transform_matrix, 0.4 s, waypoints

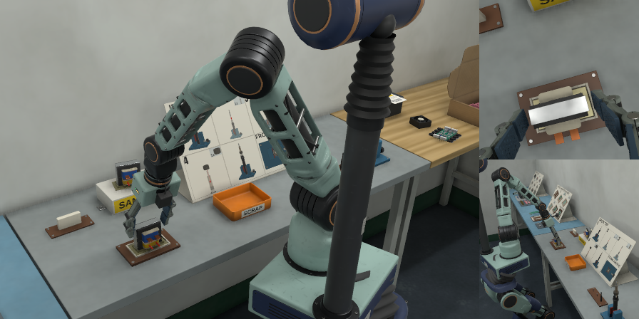R 456 85 879, 34 -12 -93, -33 -95 0, 85. Camera -348 885 1675, 49 -73 -48, -82 -57 3
matrix: 0.881 -0.326 0.342 0.456 -0.305 -0.945 -0.116 0.085 0.361 -0.002 -0.932 0.879; gripper: 0.085

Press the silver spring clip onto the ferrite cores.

matrix: 0.881 -0.326 0.343 0.452 -0.305 -0.945 -0.116 0.085 0.362 -0.003 -0.932 0.928
